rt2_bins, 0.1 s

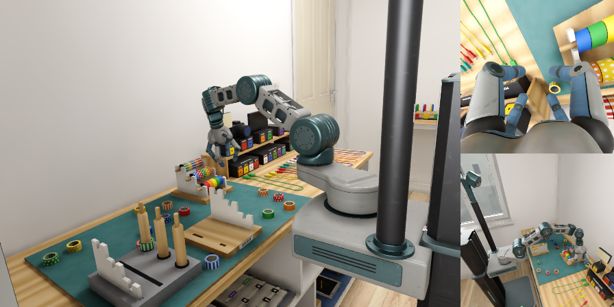R 705 -248 908, 3 -26 -97, 94 33 -6, 66, tips 0 -43 157, 43 0 157, 0 42 157, -42 0 158. Base. Camera -181 799 1294, 61 -75 -26, -78 -62 -7

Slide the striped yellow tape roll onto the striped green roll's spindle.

0 130 123 126 127 128 124 150 128 128 128 128 128 128 128 128 128 128 128 128 128 128 128
